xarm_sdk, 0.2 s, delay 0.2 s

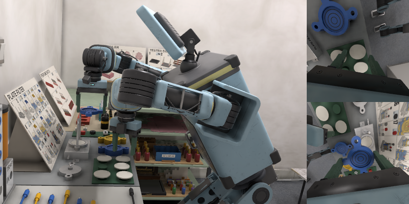R 511 -26 182, 0 0 -100, 100 0 0, 90. L 378 77 55, 0 0 -100, -87 49 0, 65. Base. Camera 467 1206 484, -16 -97 -20, -99 14 9
right.set_servo_cartesian([511.0, -26.1, 181.8, -179.8, 0.0, 89.8])
right.set_gripper_position(695)
left.set_servo_cartesian([378.0, 76.8, 54.9, 180.0, -0.1, -119.6])
left.set_gripper_position(502)
base.move(0.0, 0.0, 0.0)

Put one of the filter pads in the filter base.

right.set_servo_cartesian([524.9, -16.8, 181.6, -180.2, -0.2, 89.8])
right.set_gripper_position(618)
left.set_servo_cartesian([377.8, 76.7, 54.9, 180.0, -0.2, -119.6])
base.move(0.0, 0.1, 0.0)
